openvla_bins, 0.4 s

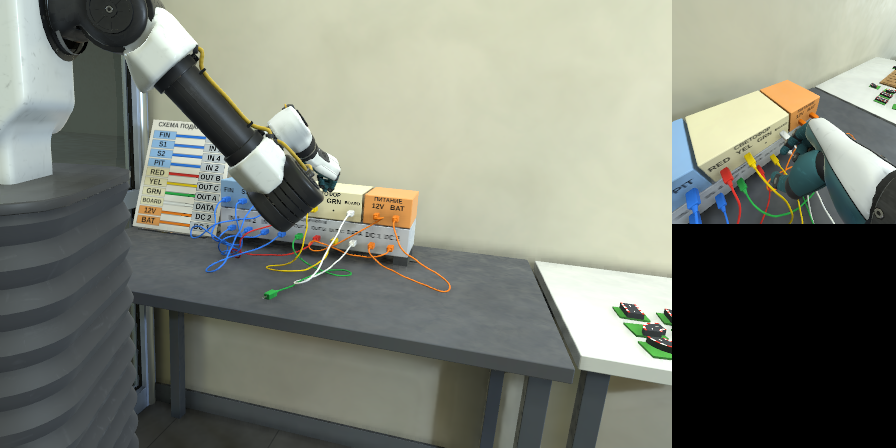R -48 -93 1200, -22 66 72, 95 -1 30, 16, tips 14 25 124, 15 69 125, 6 43 74, -10 40 66, -22 39 60. Base. Camera 395, 6 -97 -23

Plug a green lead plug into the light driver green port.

113 138 156 137 38 109 41 128 128 128 128 128 128 128 128 128 128 128 128 128 128 128 128 128 128
